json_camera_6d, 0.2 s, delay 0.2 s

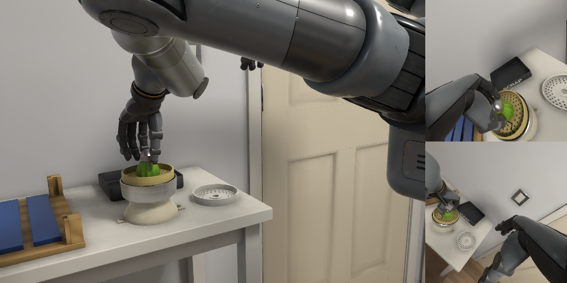R 111 -159 815, 4 97 22, -57 -16 81, 96, tips 17 -13 122, 29 106 123, 6 107 125, -18 107 121. L -137 27 836, 5 98 21, 59 15 -79, 38, tips 17 -20 124, 26 -74 125, 6 -74 125, -15 -74 121. Base. Camera 344, -4 -97 -22
{"right": {"position": [0.111, -0.159, 0.815], "rotation": [-0.824, 0.154, -0.545, -0.566, -0.164, 0.808], "gripper": 0.096, "thumb": [0.017, -0.013, 0.122], "index": [0.029, 0.106, 0.123], "middle": [0.006, 0.107, 0.125], "ring": [-0.018, 0.107, 0.121]}, "left": {"position": [-0.137, 0.027, 0.836], "rotation": [0.806, -0.166, 0.569, 0.590, 0.145, -0.794], "gripper": 0.038, "thumb": [0.017, -0.020, 0.124], "index": [0.026, -0.074, 0.125], "middle": [0.006, -0.074, 0.125], "ring": [-0.015, -0.074, 0.121]}, "base": [0.000, 0.000, 0.000]}

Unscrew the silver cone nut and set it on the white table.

{"right": {"position": [0.111, -0.159, 0.815], "rotation": [-0.824, 0.155, -0.545, -0.565, -0.164, 0.808], "gripper": 0.096, "thumb": [0.017, -0.013, 0.122], "index": [0.029, 0.106, 0.124], "middle": [0.006, 0.107, 0.125], "ring": [-0.018, 0.107, 0.121]}, "left": {"position": [-0.141, 0.026, 0.837], "rotation": [0.999, -0.051, 0.006, 0.017, 0.215, -0.976], "gripper": 0.038, "thumb": [0.017, -0.020, 0.124], "index": [0.026, -0.074, 0.125], "middle": [0.006, -0.073, 0.125], "ring": [-0.015, -0.075, 0.121]}, "base": [0.000, 0.000, 0.000]}
